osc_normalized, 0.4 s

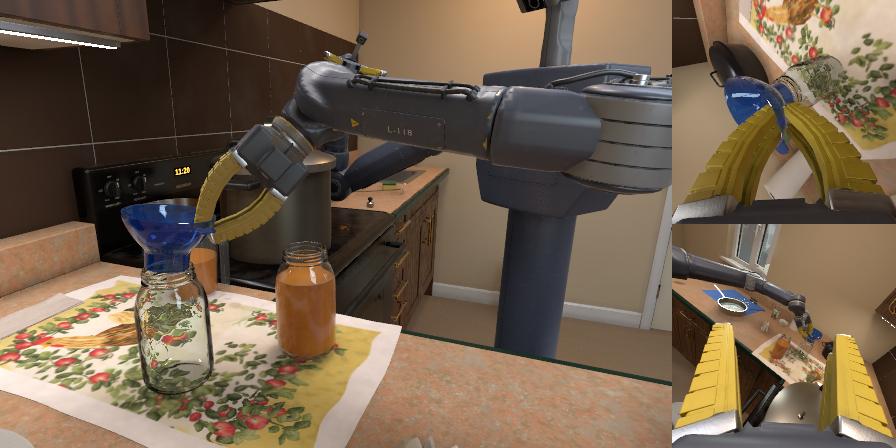R 356 -293 462, 42 90 -7, 88 -39 29, 110. L 807 63 217, 70 -15 -70, -68 17 -71, 1. Camera 926 625 374, -48 -84 -26, -87 49 0

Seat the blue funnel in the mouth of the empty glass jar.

[0.000, 0.000, 0.000, 0.000, 0.000, 0.000, -1.00, -0.010, 0.001, -0.021, 0.037, 0.152, 0.000, 1.00]
